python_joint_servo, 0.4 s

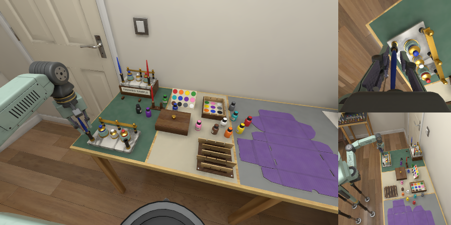R joints -83 102 82 94 78 97 128, 658 307 112, 0 1 -100, 64 -76 -1, 24. Torso joints 572. Base. Camera 239 -9 547, 73 -8 -68, -11 -99 0
arm.servo_j([-1.454, 1.777, 1.436, 1.635, 1.362, 1.691, 2.234])
arm.gripper.move(0.024)
torso.move(0.572)
base.move(0.000, 0.000, 0.000)

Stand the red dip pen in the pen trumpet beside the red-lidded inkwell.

arm.servo_j([-1.431, 1.860, 1.361, 1.551, 1.287, 1.780, 2.261])
